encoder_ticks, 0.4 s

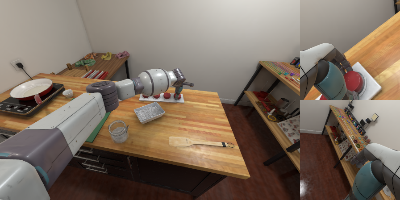R joints 125 102 -82 129 69 -102 65, 422 -584 1307, 0 0 -100, 69 -72 0, 119, tips 21 -14 152, 30 130 154, 6 130 155. L joints 86 13 -83 62 45 -59 52, 909 -53 939, -1 0 -100, -99 10 1, 51, tips 21 -21 154, 30 -94 155, 6 -90 154. Torso joints 539. Base. Head 12 41. Camera 148 17 1525, 74 15 -66, 20 -98 0
3468,3206,1117,3517,2834,883,2784,119,21,-14,152,30,130,154,6,130,155,3026,2198,1105,2755,2564,1374,2636,51,21,-21,154,30,-94,155,6,-90,154,539,0,0,2048,2180,2517

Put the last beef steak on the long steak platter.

3469,3206,1118,3517,2834,883,2784,119,21,-14,152,30,130,154,6,130,155,3026,2198,1105,2756,2563,1374,2637,55,21,-19,154,30,-97,155,6,-93,154,539,0,0,2048,2180,2517
